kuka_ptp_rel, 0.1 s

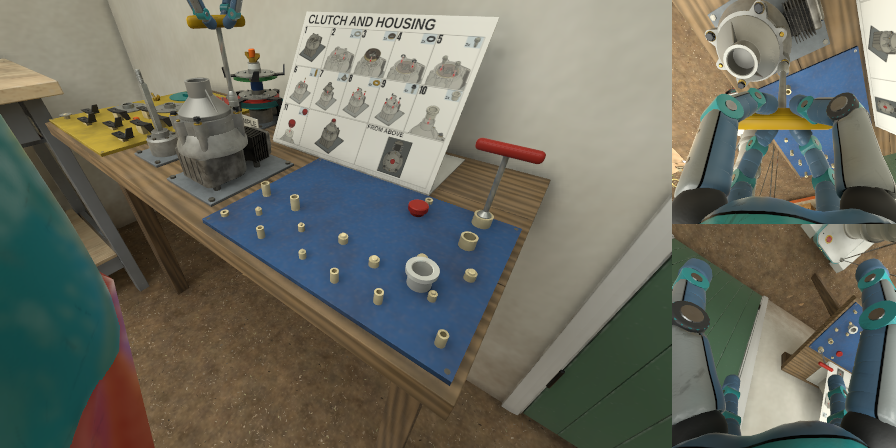R joints 121 70 -78 96 127 -109 -32, 383 -248 1301, 0 0 -100, 0 100 0, 126, tips 0 -73 123, 72 0 123, 0 72 123, -72 0 123. L joints 70 105 -73 95 -74 84 35, 370 578 1064, 0 1 -100, 87 49 0, 18, tips 0 15 122, 16 0 122, 0 -17 122, -16 0 122. Torso joints 482. Base. Head 47 37. Camera 135 64 1089, 54 58 -61, 73 -68 0

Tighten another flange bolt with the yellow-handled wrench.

L: PTP_REL {A1 -0.33, A2 -0.06, A3 0.31, A4 0.05, A5 -0.40, A6 -0.04, A7 12.59}
L: GRIP(3.8)
L: SET_index({index_x 0.0, index_y 0.0, index_z 1.0})
